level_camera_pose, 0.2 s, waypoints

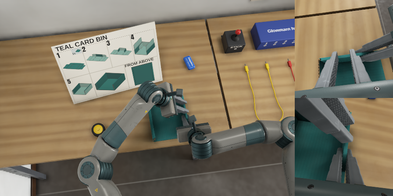R 166 1259 376, -10 77 63, 99 0 15, 9. L 155 1207 412, 56 82 8, 15 -1 -99, 28. Base. Camera 2096, 0 94 35, 100 0 0
R542815344490577563599500515009 L539802353556582508515499401028 B500500500

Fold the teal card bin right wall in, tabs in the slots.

R541815344490577563599500515005 L540802353556582509516500401028
